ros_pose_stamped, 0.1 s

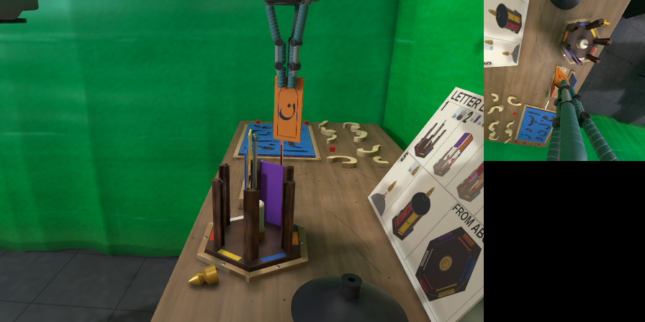R 515 -405 288, 0 0 -100, -92 40 0, 8. Base. Camera -200 -404 383, 93 11 -34, 12 -99 0
pose: {position: {x: 0.5147, y: -0.4047, z: 0.2878}, orientation: {x: -0.548, y: 0.837, z: -0.001, w: 0.000}}
gripper: {position: 0.0085}
base: {forward: 0.0000, left: 0.0000, turn_left: 0.000}

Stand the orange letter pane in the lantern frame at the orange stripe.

pose: {position: {x: 0.4929, y: -0.4078, z: 0.2868}, orientation: {x: -0.703, y: 0.711, z: 0.003, w: 0.000}}
gripper: {position: 0.0000}
base: {forward: -0.0002, left: 0.0000, turn_left: 0.000}
